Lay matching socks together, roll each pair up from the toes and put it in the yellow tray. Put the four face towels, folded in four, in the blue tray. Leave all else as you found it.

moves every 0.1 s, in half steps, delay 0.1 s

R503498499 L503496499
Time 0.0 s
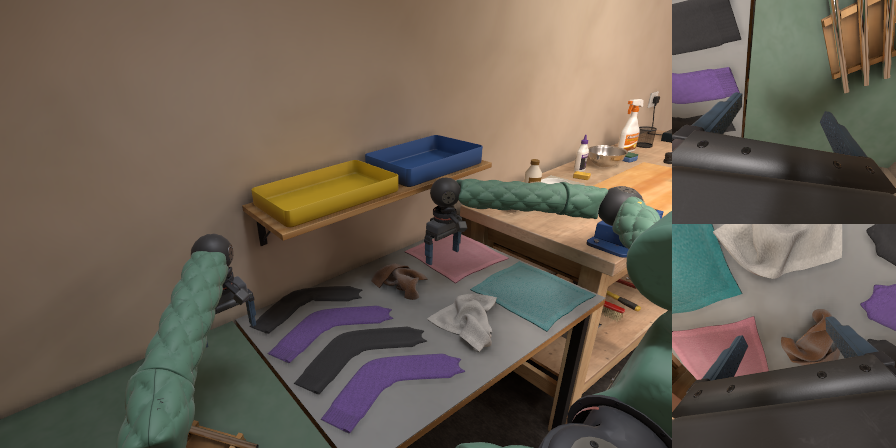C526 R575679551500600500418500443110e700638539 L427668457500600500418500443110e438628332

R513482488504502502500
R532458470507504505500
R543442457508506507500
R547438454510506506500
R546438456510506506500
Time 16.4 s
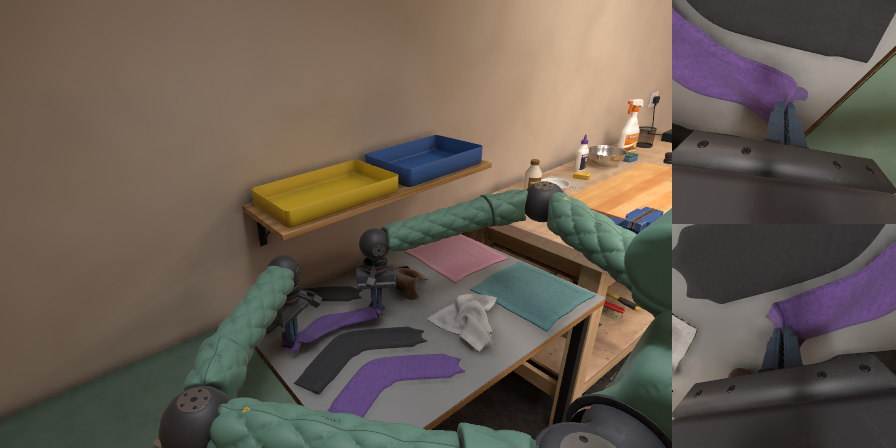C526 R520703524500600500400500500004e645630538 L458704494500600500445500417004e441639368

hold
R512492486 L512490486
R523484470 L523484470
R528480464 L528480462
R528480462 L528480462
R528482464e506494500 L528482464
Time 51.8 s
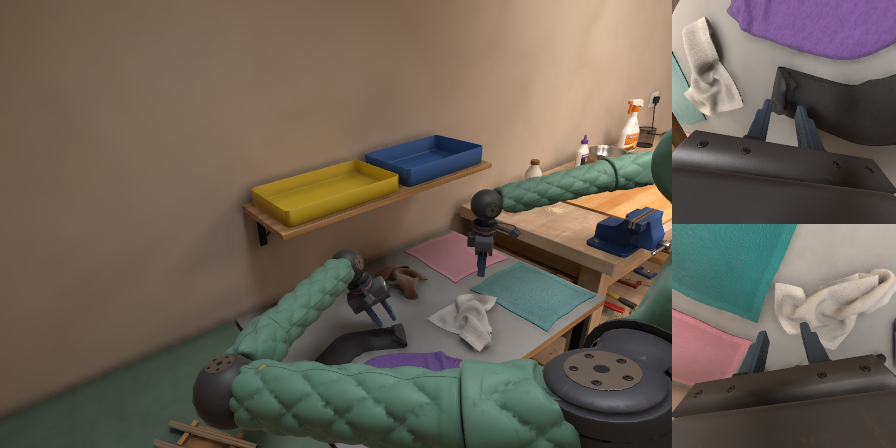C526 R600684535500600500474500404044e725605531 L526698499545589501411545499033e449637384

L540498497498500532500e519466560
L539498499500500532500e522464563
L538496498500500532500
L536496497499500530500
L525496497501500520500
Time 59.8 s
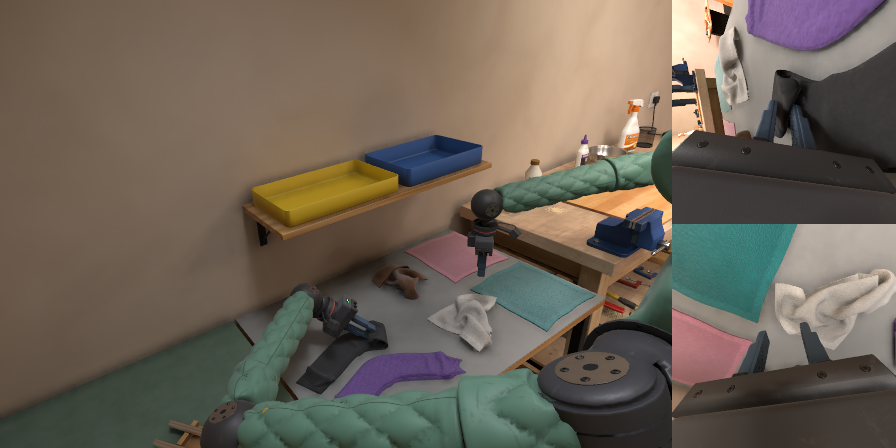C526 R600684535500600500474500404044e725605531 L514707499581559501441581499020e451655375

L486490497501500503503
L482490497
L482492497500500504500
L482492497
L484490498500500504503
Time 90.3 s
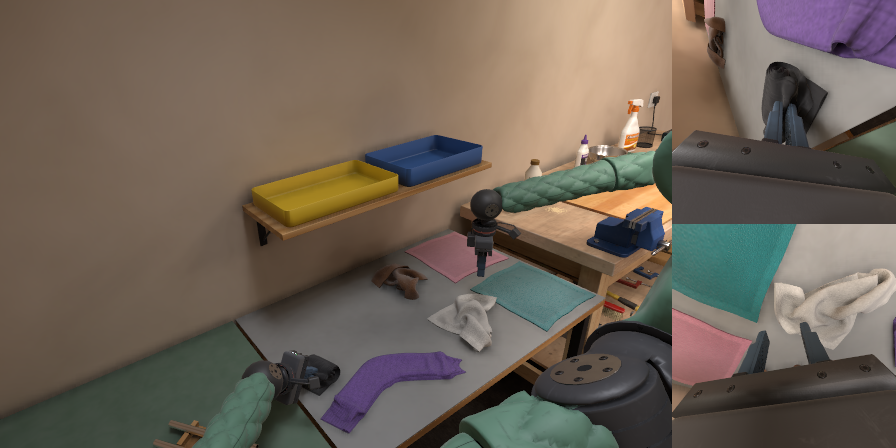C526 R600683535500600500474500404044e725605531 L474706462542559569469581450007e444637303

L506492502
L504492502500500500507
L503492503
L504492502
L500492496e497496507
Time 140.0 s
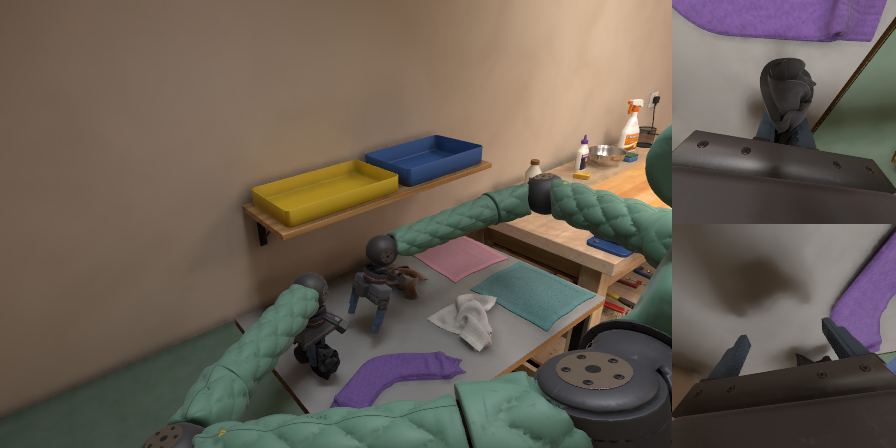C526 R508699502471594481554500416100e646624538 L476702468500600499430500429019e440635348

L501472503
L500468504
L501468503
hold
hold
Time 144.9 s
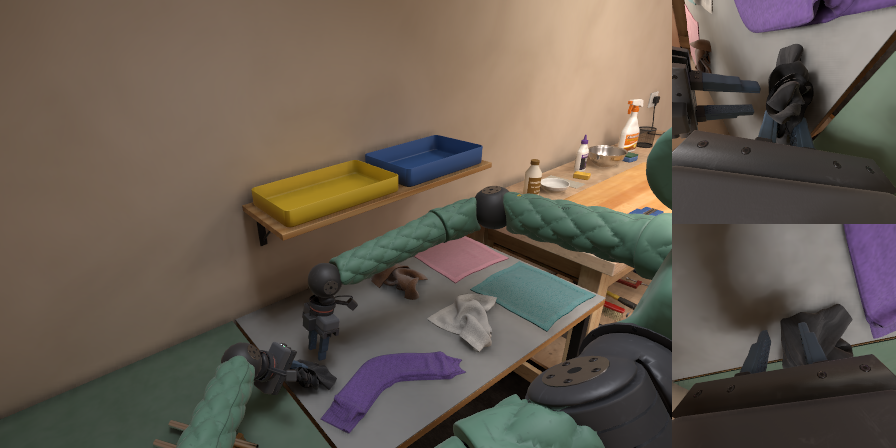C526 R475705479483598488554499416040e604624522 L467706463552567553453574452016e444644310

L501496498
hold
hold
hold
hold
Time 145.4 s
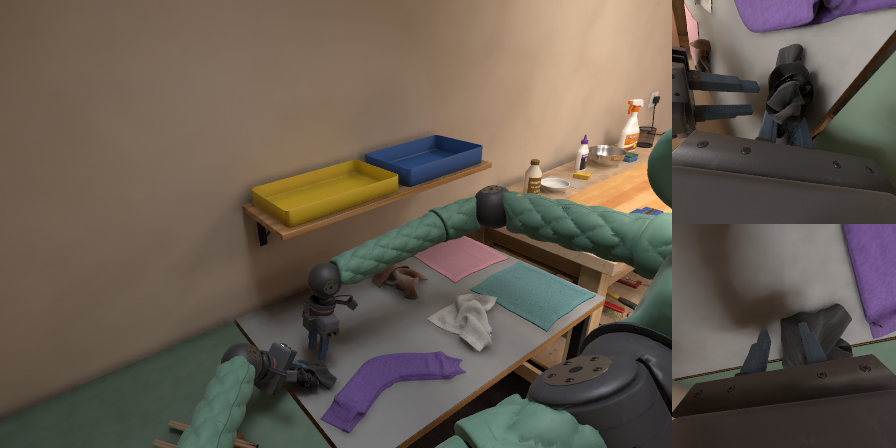C526 R475705479483598489554500416040e604624522 L467706463551567553453574452016e444644310

hold
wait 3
R501506498
R499514497502500496500
R498518495
R496516494503500497500
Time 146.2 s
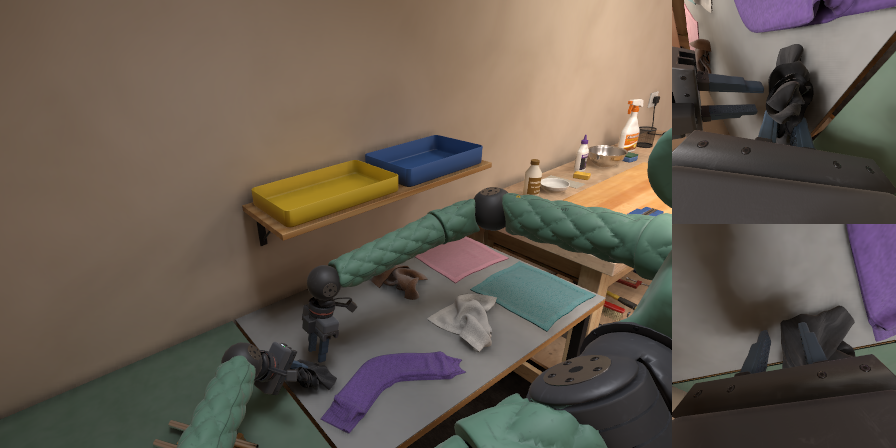C526 R475707479484598489554500416040e603625521 L467706463551567553453574452016e444644310

R498518495503500497500
R498518495504500495500e470508479
R500518496
R500514496503500497500
R501508498
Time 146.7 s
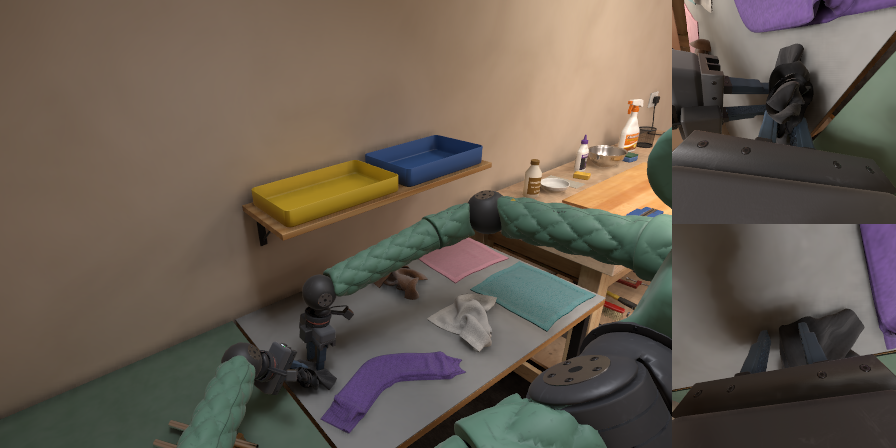C526 R474713477487599492554500416040e599626519 L467706463551567553453574452016e444644310

hold
hold
R503502499500500500495
hold
hold
R502500501
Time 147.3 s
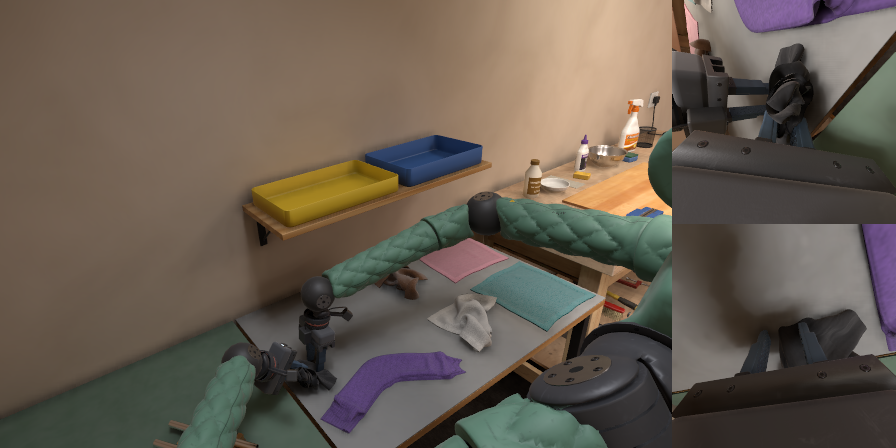C526 R474713477489599492554500416037e598626518 L467706463551567553453574452016e444644310

R502500501502500501496
hold
R502502501
R502502501499500502495
hold
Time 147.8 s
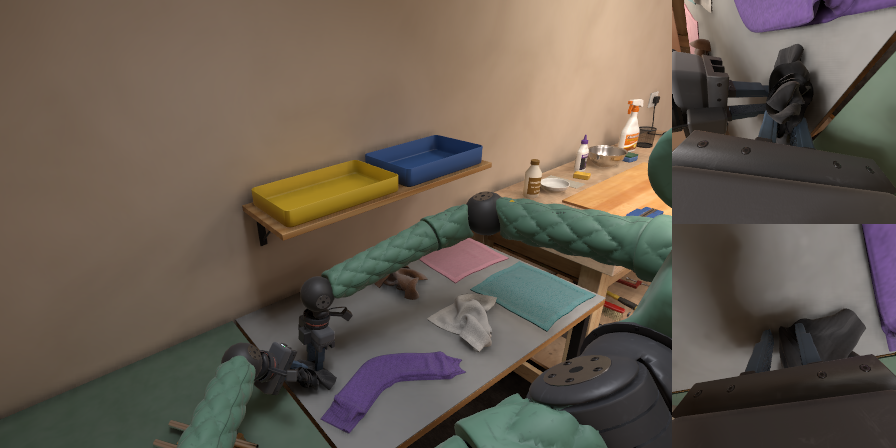C526 R474713477489599493554500416032e597626518 L467706463551567553453574452016e444644310

R501502503
hold
R502502501502500501495
hold
R502502501
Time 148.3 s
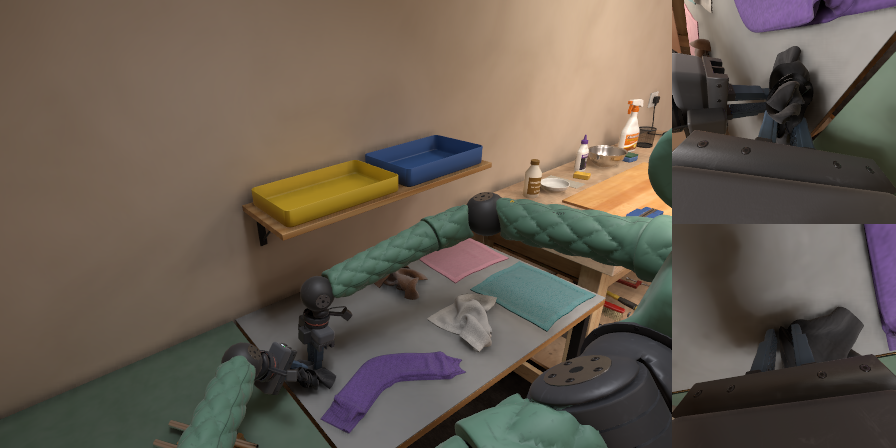C526 R473713477489599492554499416022e598627518 L467706463551567553453574452016e444644310

hold
R502502501502502501495
R501502503
R501502503499500502500
hold
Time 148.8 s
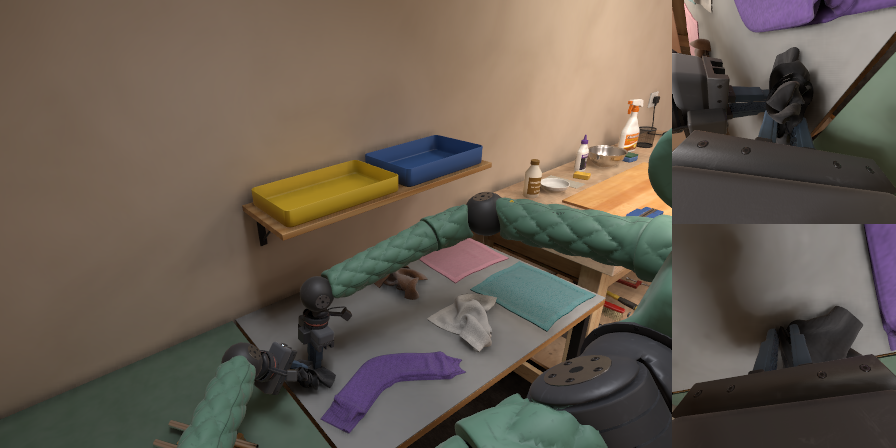C526 R473713478489599492554500416018e597626518 L467706463551567553453574452016e444644310

R501502503502500501495
hold
hold
hold
R503502503501500503496
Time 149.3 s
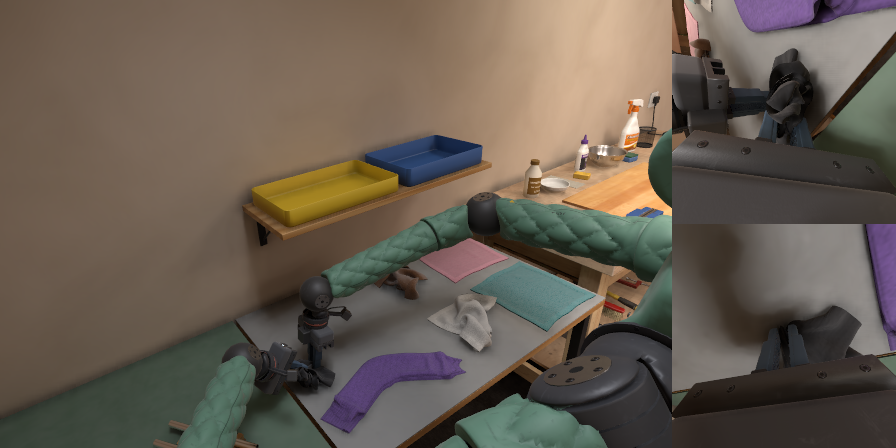C526 R473713478489599492554500416013e597627517 L467706463551567553453574452016e444644310

hold
R503502503500502500497
hold
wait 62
R501496503
R501492503
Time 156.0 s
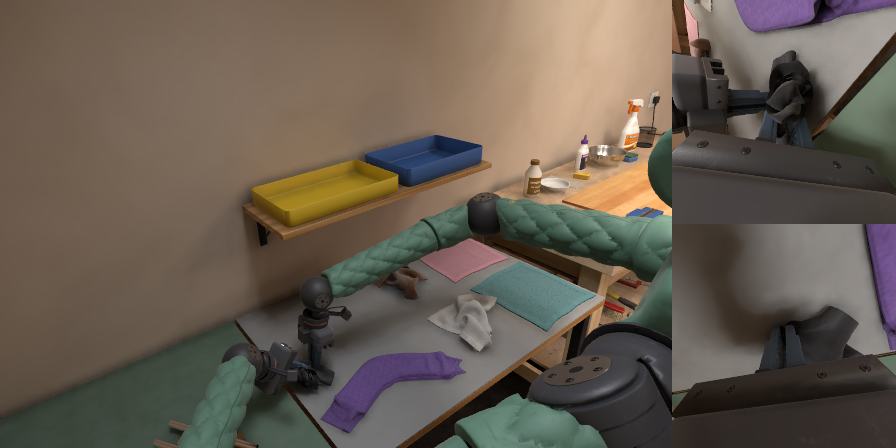C526 R473713478489599492554499416007e597627518 L467706464551567554453574452016e444644310

R503486503
R503482503
R501484503
R500488500501500503500
hold
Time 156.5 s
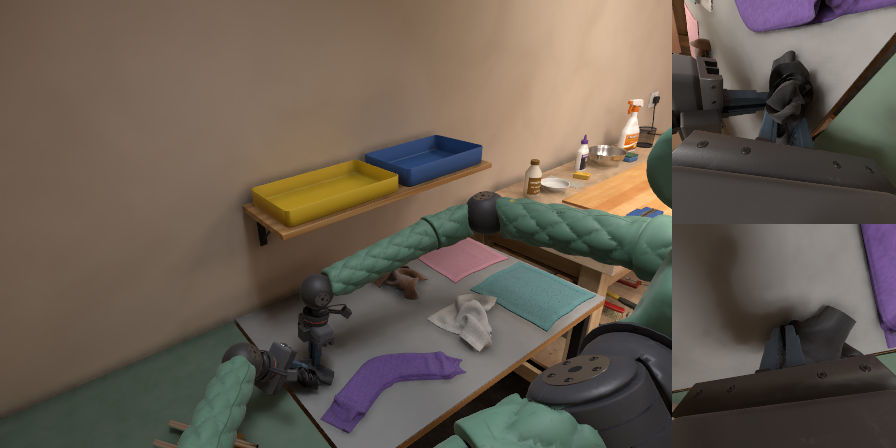C526 R473712478489599492554499416007e598626518 L467706464551567554453574452016e444644310

hold
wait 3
R500486500
R500480500
R499476502
R498476499
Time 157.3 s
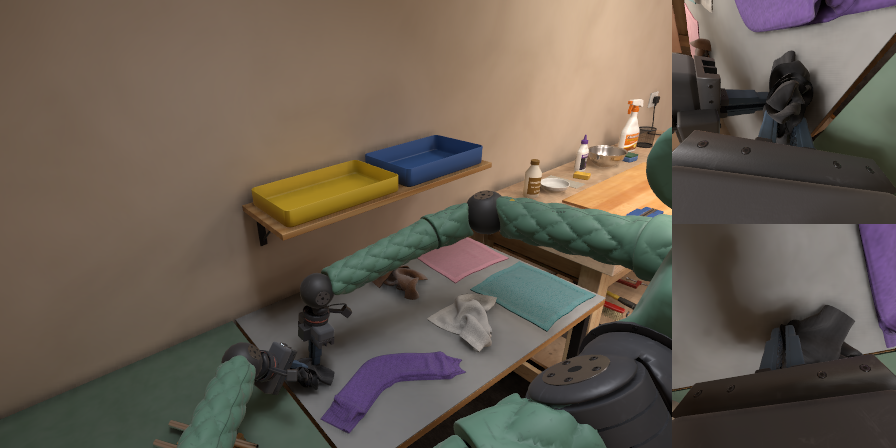C526 R473711478489599492554499416007e598626518 L467706464551567554453574452016e444644310

R498480499
hold
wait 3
R500478500
R500474500
R498472499
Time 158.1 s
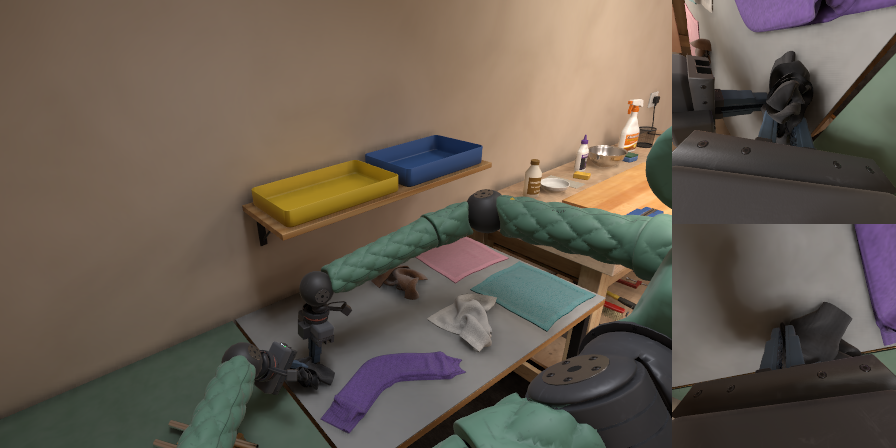C526 R474709478489599492554500416006e598625518 L467706464551567554453574452016e444644310

R498476499
R503488499500500500495
Re490506492
R502498501
hold
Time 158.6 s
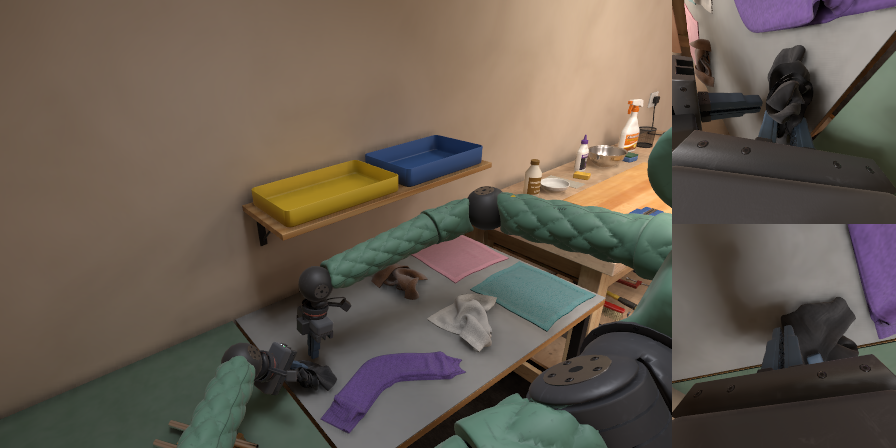C526 R473706478489599493554500416000e598623519 L467706463551567553453574452016e444644310

hold
hold
hold
L501488498
hold
hold
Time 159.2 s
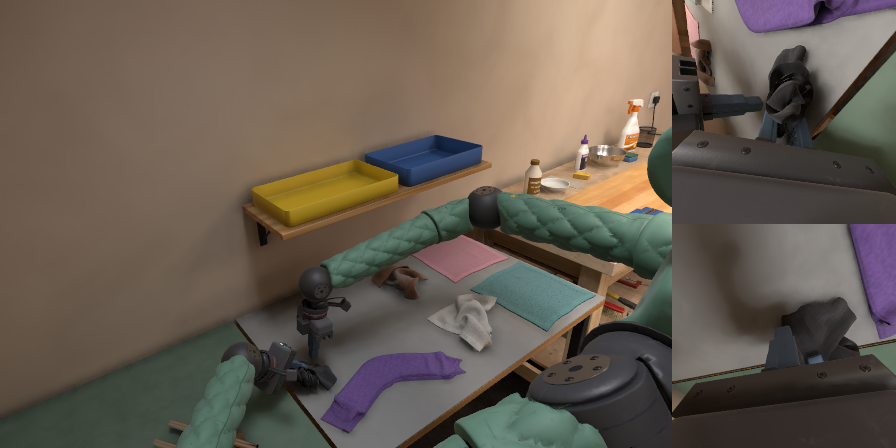C526 R473706478489599493554500416000e598623518 L467705463551567553453574452016e444644310

hold
L502494496
hold
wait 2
R500504511503500497500
R495512522505500493500
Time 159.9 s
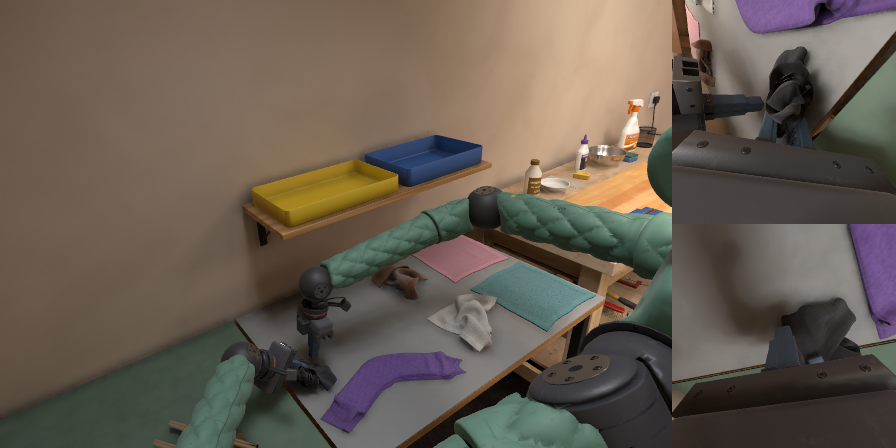C526 R473706478489599493554500416000e598623519 L467705463551567553453574452016e444643309

R493516527506500491500
R496516526506500491500
R498512514505500493500
R500510504504500495500
R502508501504500495500
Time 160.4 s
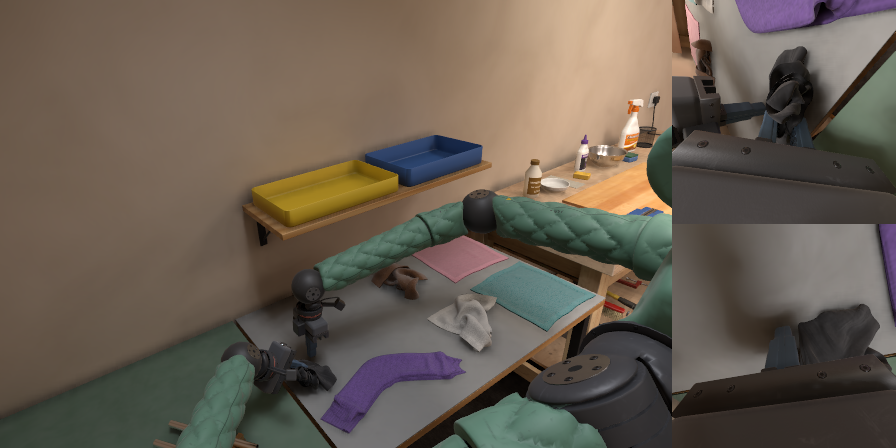C526 R471711484496600497554500416000e594624515 L467705463551567553453574452016e444643309

R503510499504500495500
R501510498503500497500
R501510498503500497500
hold
hold
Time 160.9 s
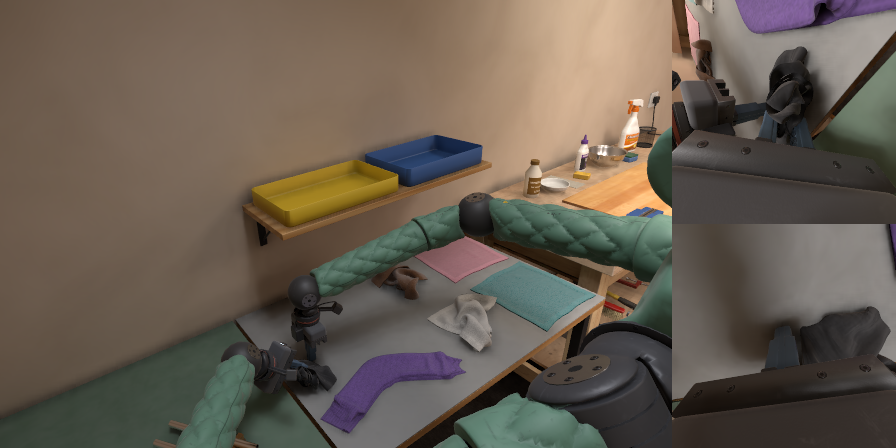C526 R471714484500600500554500416000e591625513 L467705463551567553453574452016e444643309

hold
hold
R507500494
R509500489
R511500483e490506492
R511500483
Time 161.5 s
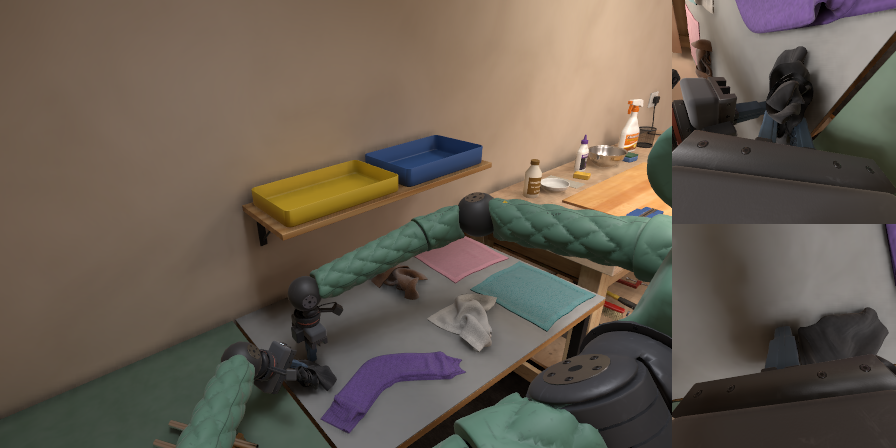C526 R472714483500600500554501416000e591625513 L467705463551567553453574452016e444643309

R510500487 L501494498
hold
hold
hold
R507500494
R509500489
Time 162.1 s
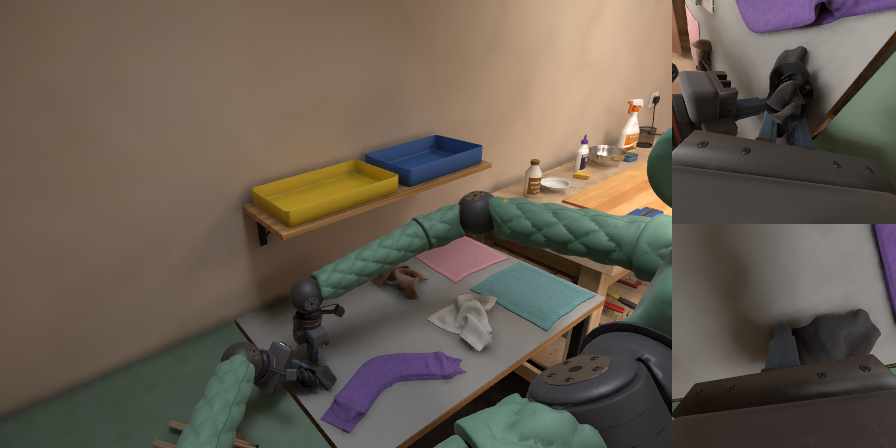C526 R473714481500600500554501416000e591624514 L467705463551567553453574452016e444643309

R510500487
R510500487
R510500487
hold
hold
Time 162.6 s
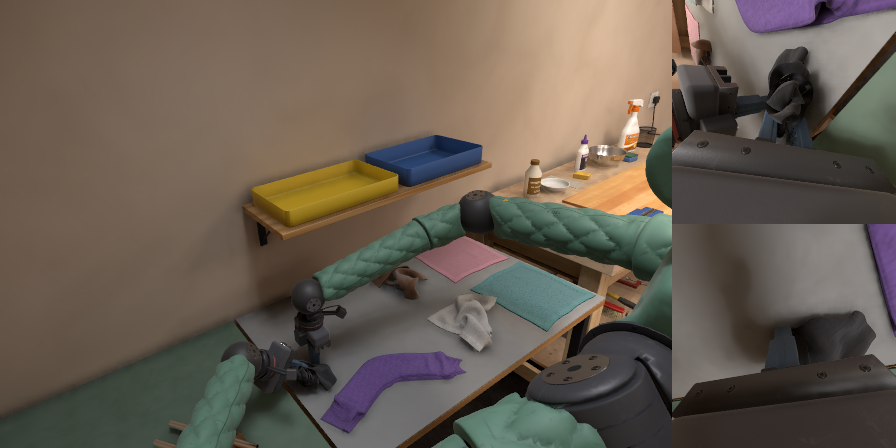C526 R474714480499600501554502416000e592623514 L467705463551567553453574452016e444643310

hold
R510500487
R514500482
R515500480
R515500480
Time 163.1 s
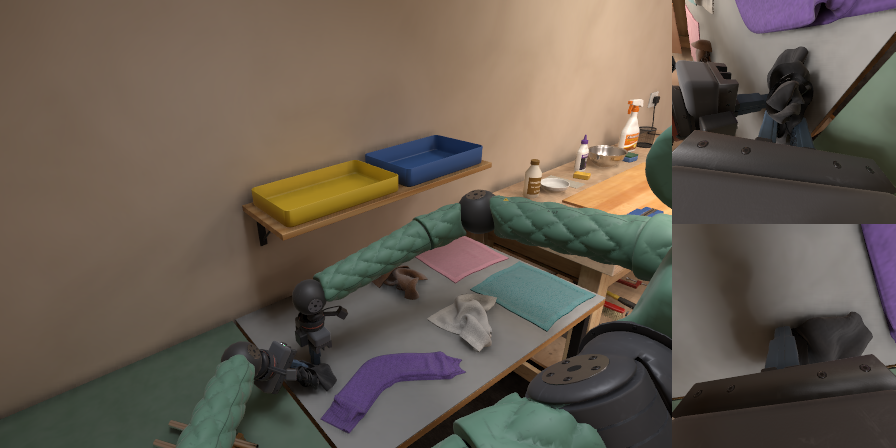C526 R474714479499600502554502416000e592623514 L467705463552567553453574452016e444643309

hold
hold
hold
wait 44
R511504494
R513504499
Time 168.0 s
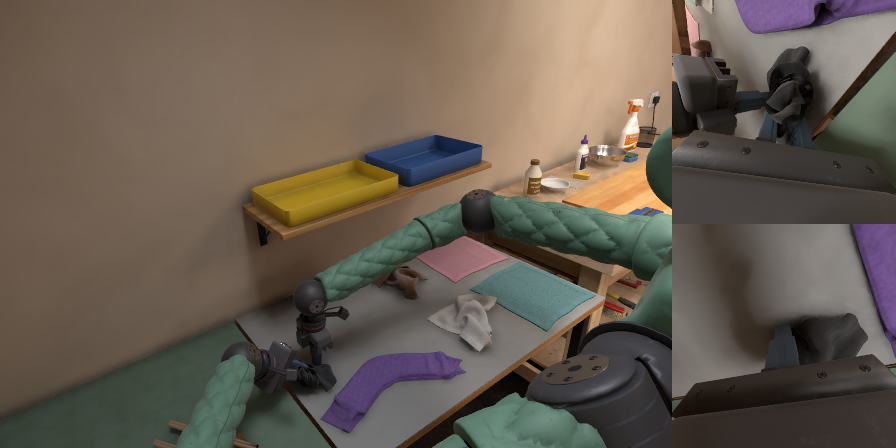C526 R475713478499600502554502416000e592623515 L467705463552567553453574452016e444643309

R514504503
R515504506
hold
R510504502
hold
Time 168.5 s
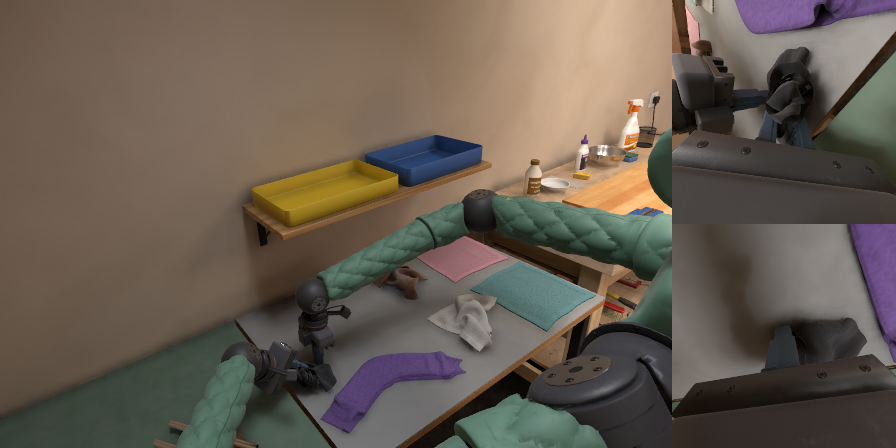C526 R476713479499600500554501416000e594623516 L467705463552567553453574452016e444644309

hold
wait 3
R510504506
R514504512
R516504515
R511500515 L501494498500500500490
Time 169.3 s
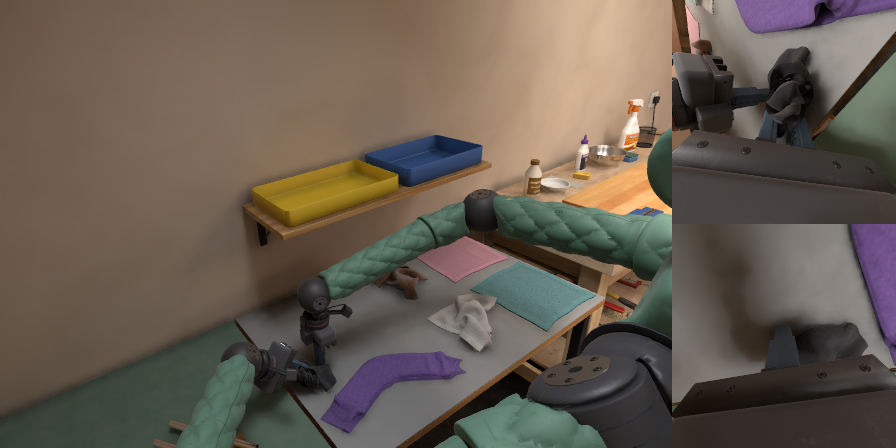C526 R478714480499600500554500416000e595624516 L467705463551567553453574452016e444644310

R508500512
L503496499500500500493
L503496499500500500493
L501496498500500500493
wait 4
R507500509e491502494
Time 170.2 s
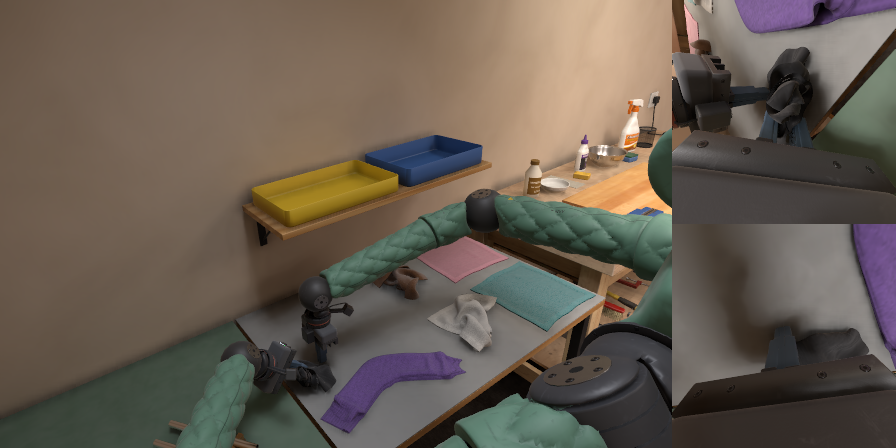C526 R478714482500600500554500416000e596624517 L467705463551568553453574451015e444643310

R509500515e495504496
R511500520 L503494499
R511500520
hold
R504500506
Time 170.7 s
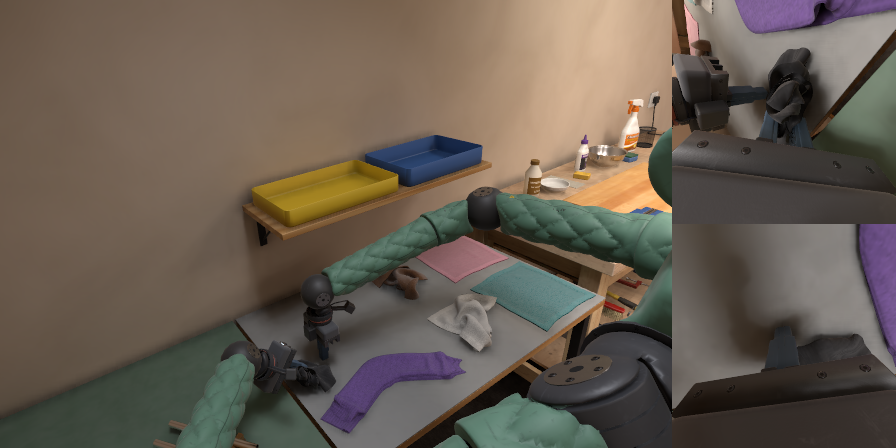C526 R480714485500600500554500416000e598623518 L467705463551568553453574451015e444643310

hold
hold
R504490502498500504510
R504480502497500507520
R504470502494500509500
R503468499494500509522
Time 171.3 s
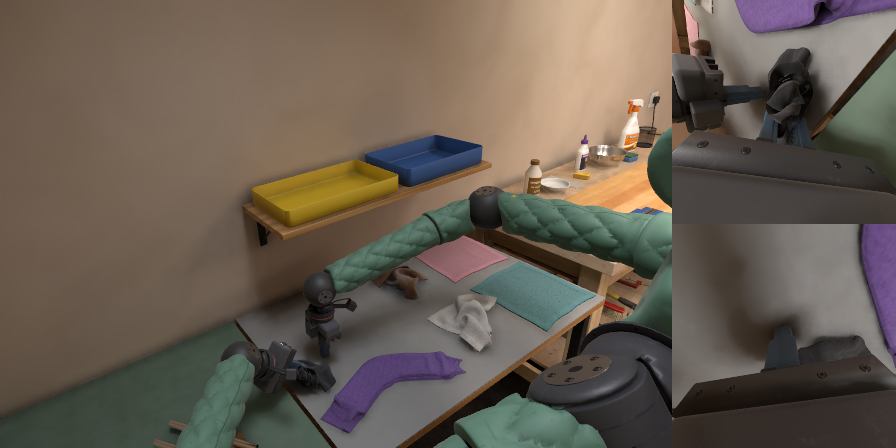C526 R480713486498600499554500416008e600623520 L467705463551568553453574451015e444643310

R504470500494500509500
R503472497494500509510
R503472499494500509500
R504474502495500507500e507502503
R504484502498500506500e498500499
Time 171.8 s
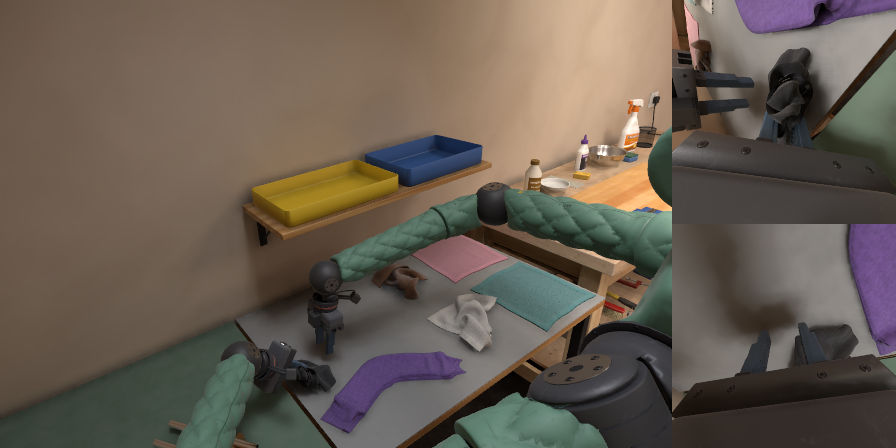C526 R480706486490599494554500416040e605622523 L467705463551568553453574451015e444643310

R503492499
hold
hold
hold
hold
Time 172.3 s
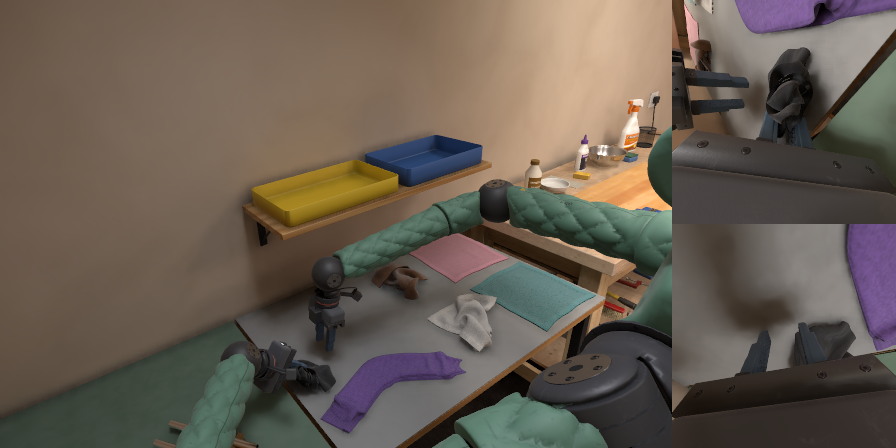C526 R481704486488599493554500416040e607621524 L467705463551568553453574451015e444643310

R504496500
hold
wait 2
R518494509496500505510 L502492501493500508500
R534490518494500510520 L504486502485500516500
R544488524492500514500 L507482505482500518500
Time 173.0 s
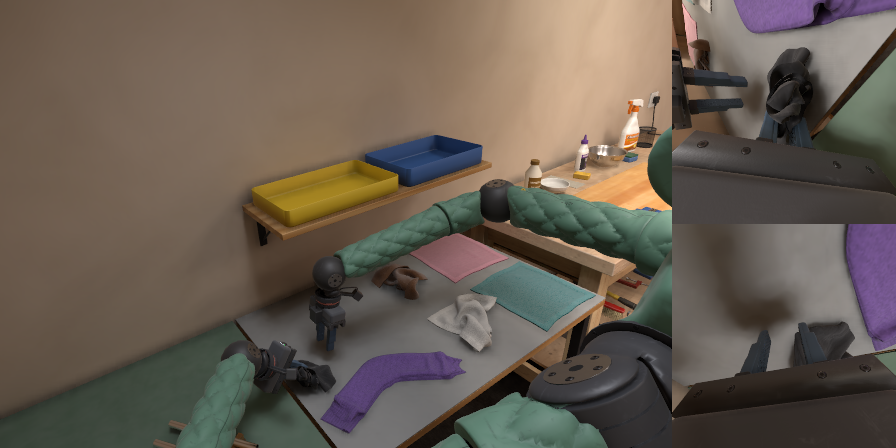C526 R482704486487599492554500416040e609621525 L467705463550570551451572450015e444643310

R543486522490500513516 L506482502479500520500
R541488521490500513500 L504484502479500520500
R539490520490500513510e553518519 L500482500481500520500
R539488520492500514500e557518519 L504478502478500521500
R539482520492500514510e558520517 L506470502478500523500
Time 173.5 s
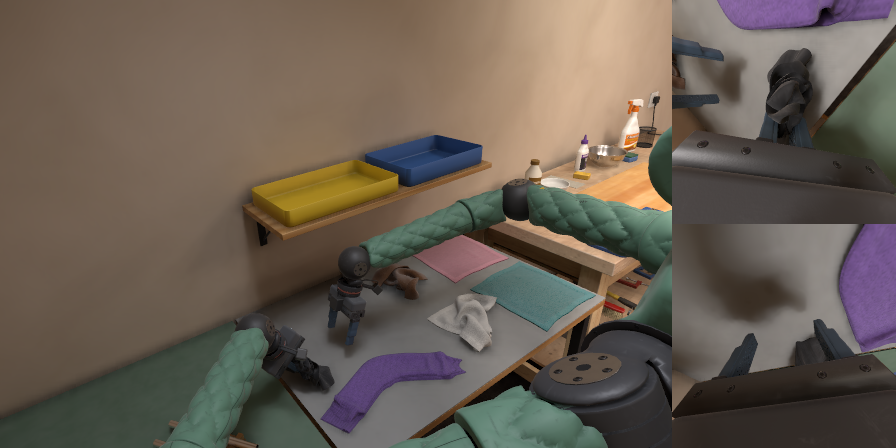C526 R492701492475596484554500416080e627624533 L468702464537585538441553439015e442639318

R539482520490500513500e555524514 L508466501476500523500
R540484523490500513510e557522513 L506464500476498523500
R539484520490498513500 L506462500478498523500
R538484518493500512500 L504462500478500521500
R526490511494500509500 L501468498485500516500
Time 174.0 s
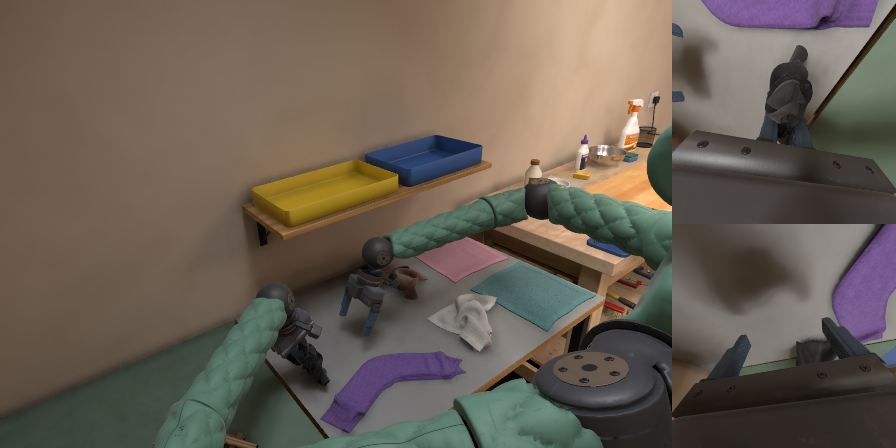C526 R502698499464590476554500416100e645627537 L469696466519596519433527431015e440635330

hold
hold
hold
hold
L500478496
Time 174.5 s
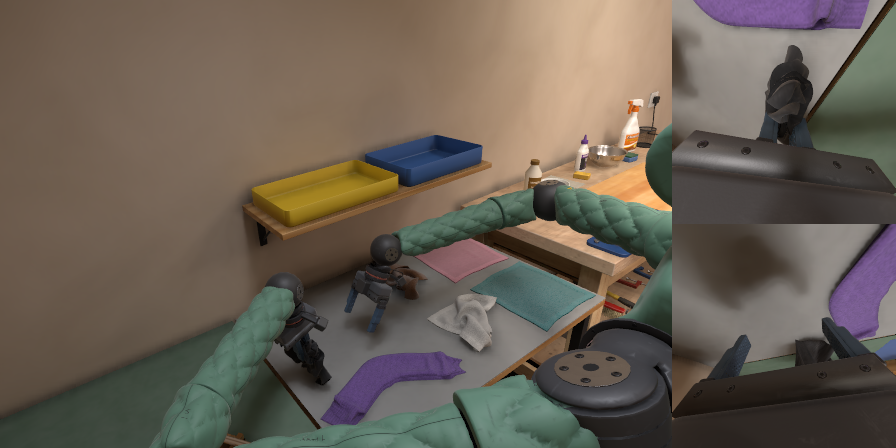C526 R505697500460588474554500416100e650629538 L470694466513598513432518429015e439634334

hold
R503496499
hold
hold
hold
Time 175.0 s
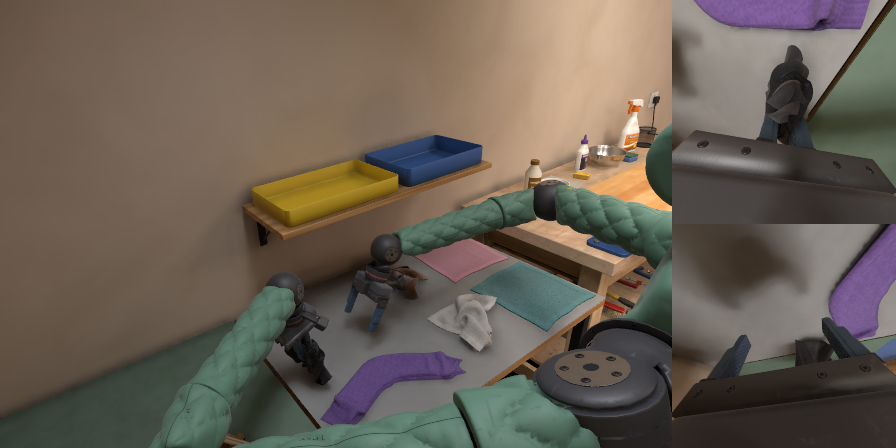C526 R505697500460588474554500416100e650629538 L470694466513598513432518429015e439634334

hold
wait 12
L493494495496504505500
L489508495492508510500e501504535
L488516497488508513500e501506539
L489522500488510514500e502512542
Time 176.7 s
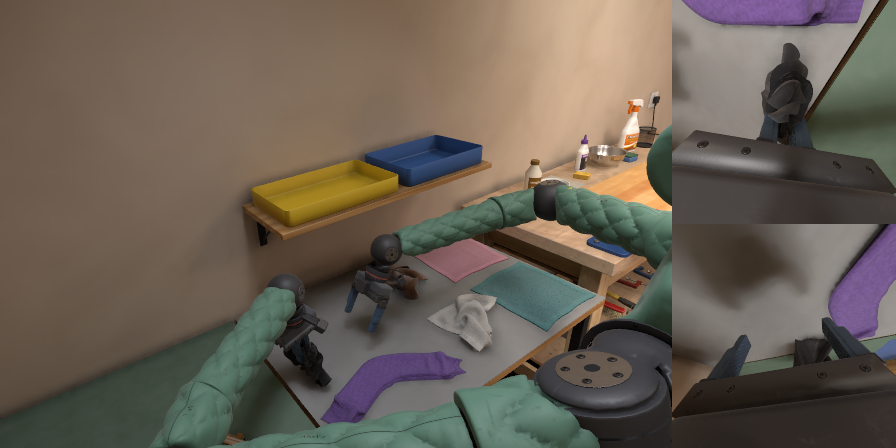C526 R505697500460588474554500416100e650629538 L468697466509599509428513431015e439634336

L489528500488510513500e502510542
L488530502488510513500e503512540
L491528501491508511500e504512538
L491526501491508511500e505514536
L489524500491508511500e504514532
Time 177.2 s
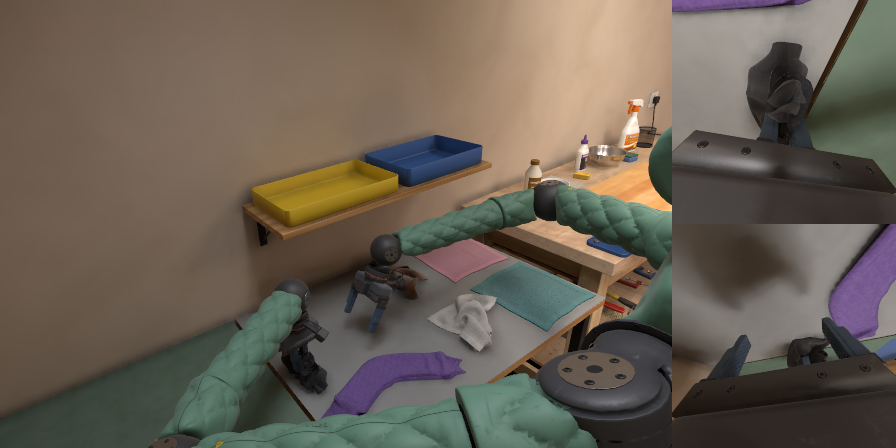C526 R505697500460588474554500416100e650629538 L465705466499600500423499437014e440635343

L491530501492506510500e504512532
L496526500495504507500e503508525
hold
hold
hold
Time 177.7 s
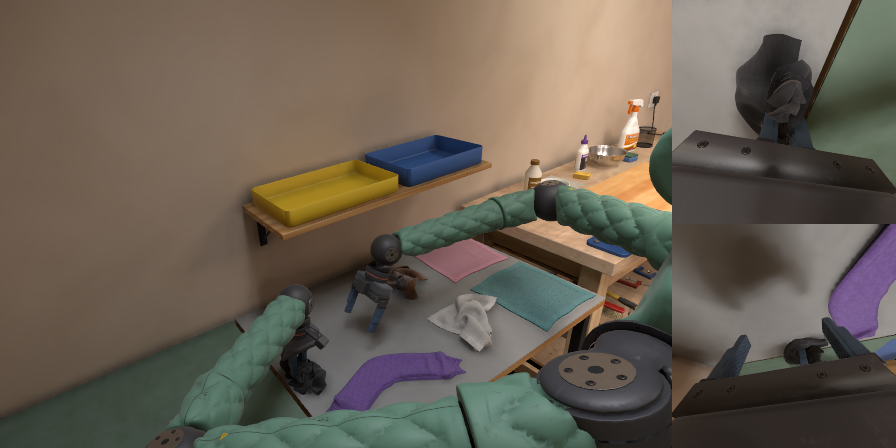C526 R505697500460588474554500416100e650629538 L463710466493600495420492440014e440636347

hold
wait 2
L497502497
L492502493
L491502490
L491502490
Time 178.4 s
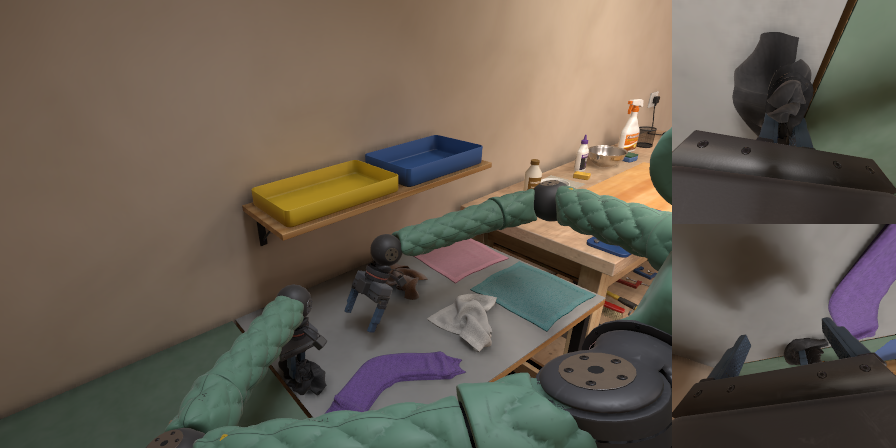C526 R505697500460588474554500416100e650629538 L462710466494600495420492440014e440636346

L494502493
hold
hold
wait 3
L496502494
L491502490
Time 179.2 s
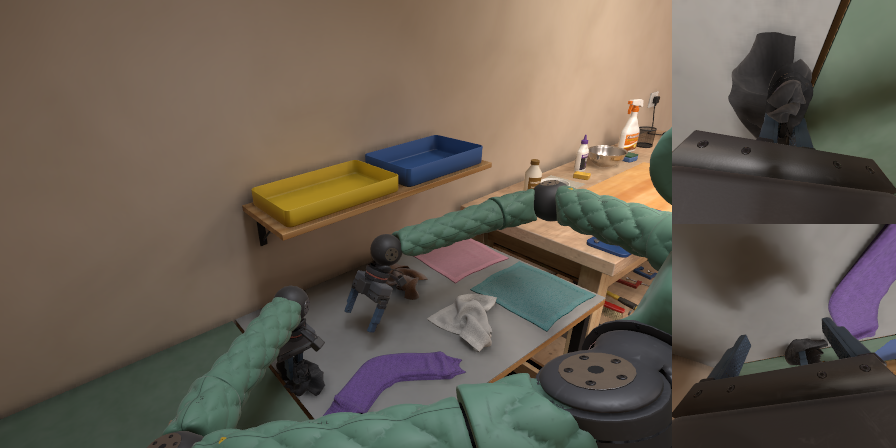C526 R505697500460588474554500416100e650629538 L461710465494600495420492440014e440636345

L490502487
L490502487
L491502490
hold
hold
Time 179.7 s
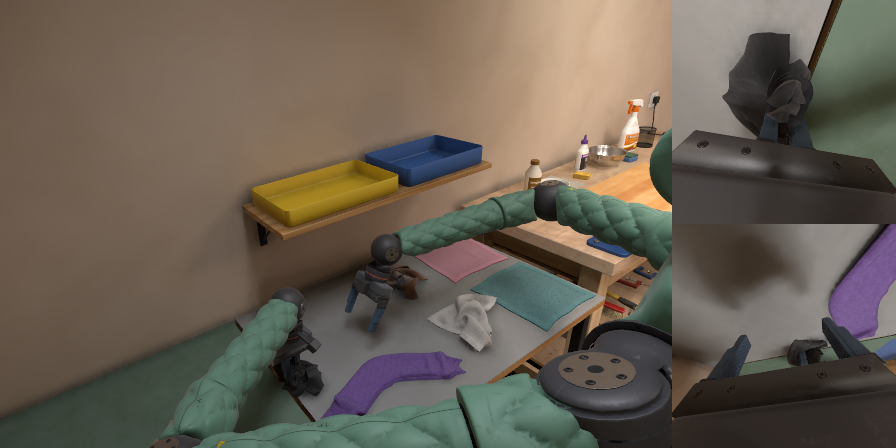C526 R505697500460588474554500416100e650629538 L459710464494600496420493440015e440636343

hold
L491502490
L488502487
L484502485
L484502485
L486502486
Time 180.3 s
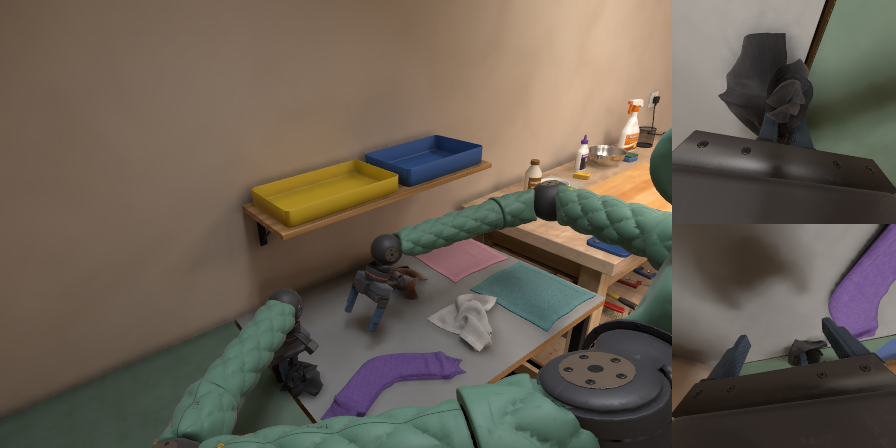C526 R505697500460588474554500416100e650629538 L458710463495600497420494441015e440636341

hold
hold
hold
L486502486
L483502484
L480502481
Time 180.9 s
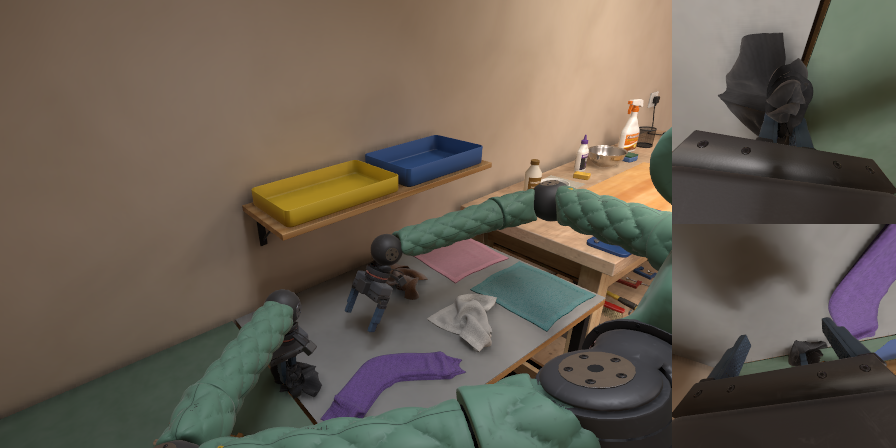C526 R505697500460588474554500416100e650629538 L457710462495600497420494440015e440635340

L480502481
hold
hold
hold
L484502487
L476500484
